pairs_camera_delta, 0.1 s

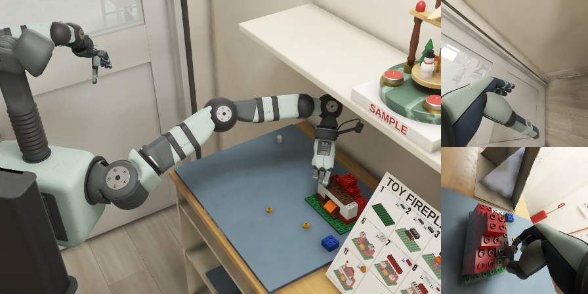R 283 94 1457, 6 80 59, -27 59 -76, 5, tips 15 26 90, 15 50 91, 5 37 56, -8 35 50. L -374 -233 1707, 5 79 60, -28 59 -76, 81, tips 13 10 103, 18 -89 104, 3 -89 105, -11 -90 102. Base. Camera 1063, -5 -79 -61

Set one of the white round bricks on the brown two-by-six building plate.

R: position x=+1 y=+1 z=+1 rotation rx=+0.0 ry=+0.0 rz=+0.1 grip=+1 thumb thumb_x=+0 thumb_y=-1 thumb_z=+0 index index_x=+0 index_y=+1 index_z=+0 middle middle_x=+0 middle_y=+0 middle_z=+0 ring ring_x=+0 ring_y=+0 ring_z=+0 | L: position x=+0 y=+0 z=+0 rotation rx=+0.0 ry=-0.1 rz=+0.1 | base forward=+0 left=+0 turn_left=+0.0
